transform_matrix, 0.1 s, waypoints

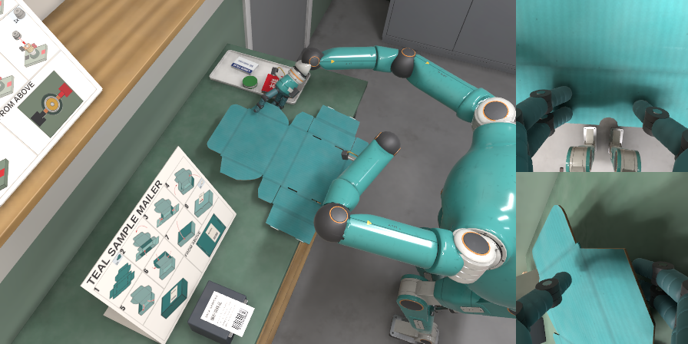R 785 -115 60, 49 63 -61, -17 -61 -77, 60, tips 0 -40 145, 12 38 146, -12 38 146. L 431 17 2, 30 3 -95, 1 -100 -3, 61, tips 0 40 145, 12 -38 146, -12 -38 146. Base. Camera 338 827 1199, 26 -51 -82, -91 -41 -4
right matrix: 0.857 -0.175 0.485 0.785 -0.481 -0.612 0.628 -0.115 0.187 -0.771 -0.608 0.060; gripper: 0.060; thumb: 0.000 -0.040 0.145; index: 0.012 0.038 0.146; middle: -0.012 0.038 0.146
left matrix: 0.953 0.005 0.302 0.431 -0.005 -0.999 0.032 0.017 0.302 -0.032 -0.953 0.002; gripper: 0.061; thumb: 0.000 0.040 0.145; index: 0.012 -0.038 0.146; middle: -0.012 -0.038 0.146
base: 0.000 0.000 0.000

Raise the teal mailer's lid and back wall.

right matrix: 0.856 -0.175 0.486 0.785 -0.481 -0.612 0.628 -0.115 0.187 -0.771 -0.609 0.059; gripper: 0.061
left matrix: 0.953 0.006 0.303 0.435 -0.005 -0.999 0.034 0.019 0.303 -0.034 -0.952 0.017; gripper: 0.060; thumb: 0.000 0.039 0.146
